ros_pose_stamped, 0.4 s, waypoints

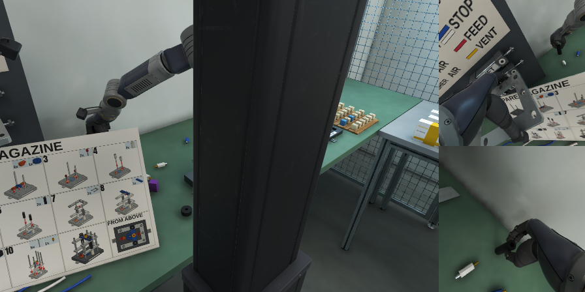R 622 -69 67, -1 0 -100, 98 19 -1, 15, tips 14 32 124, 24 63 125, 6 60 125, -10 41 57, -21 40 52. L 367 237 315, 0 0 -100, -100 2 0, 96, tips 15 23 117, 22 -117 118, 5 -116 120, -12 -116 117, -29 -109 99. Base. Camera -283 233 608, 62 -59 -52, -67 -74 5
right_pose: {position: {x: 0.6218, y: -0.0692, z: 0.0673}, orientation: {x: -0.637, y: -0.771, z: 0.001, w: 0.003}}
right_gripper: {position: 0.0151}
right_thumb: {thumb_x: 0.0144, thumb_y: 0.0317, thumb_z: 0.1238}
right_index: {index_x: 0.0236, index_y: 0.0634, index_z: 0.1253}
right_middle: {middle_x: 0.0061, middle_y: 0.0601, middle_z: 0.1245}
right_ring: {ring_x: -0.0101, ring_y: 0.0406, ring_z: 0.0571}
right_little: {little_x: -0.0213, little_y: 0.0404, little_z: 0.0518}
left_pose: {position: {x: 0.3666, y: 0.2368, z: 0.3147}, orientation: {x: 0.700, y: -0.714, z: 0.000, w: 0.001}}
left_gripper: {position: 0.0960}
left_thumb: {thumb_x: 0.0149, thumb_y: 0.0228, thumb_z: 0.1172}
left_index: {index_x: 0.0220, index_y: -0.1167, index_z: 0.1175}
left_middle: {middle_x: 0.0046, middle_y: -0.1158, middle_z: 0.1197}
left_ring: {ring_x: -0.0116, ring_y: -0.1162, ring_z: 0.1166}
left_little: {little_x: -0.0285, little_y: -0.1089, little_z: 0.0992}
base: {forward: 0.0000, left: 0.0000, turn_left: 0.000}

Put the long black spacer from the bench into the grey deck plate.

right_pose: {position: {x: 0.6218, y: -0.0692, z: 0.0733}, orientation: {x: -0.633, y: -0.774, z: -0.001, w: 0.002}}
right_gripper: {position: 0.0006}
right_thumb: {thumb_x: 0.0156, thumb_y: 0.0408, thumb_z: 0.1214}
right_index: {index_x: 0.0226, index_y: 0.0567, index_z: 0.1233}
right_middle: {middle_x: 0.0059, middle_y: 0.0565, middle_z: 0.1233}
right_ring: {ring_x: -0.0101, ring_y: 0.0426, ring_z: 0.0561}
right_little: {little_x: -0.0209, little_y: 0.0406, little_z: 0.0514}
left_pose: {position: {x: 0.3667, y: 0.2366, z: 0.3154}, orientation: {x: 0.699, y: -0.715, z: -0.001, w: -0.001}}
left_thumb: {thumb_x: 0.0100, thumb_y: 0.0089, thumb_z: 0.1212}
left_index: {index_x: 0.0219, index_y: -0.0928, index_z: 0.1245}
left_middle: {middle_x: 0.0035, middle_y: -0.1060, middle_z: 0.1216}
left_ring: {ring_x: -0.0116, ring_y: -0.1101, ring_z: 0.1186}
left_little: {little_x: -0.0285, little_y: -0.1090, little_z: 0.0993}
base: {forward: 0.0003, left: 0.0004, turn_left: 0.000}
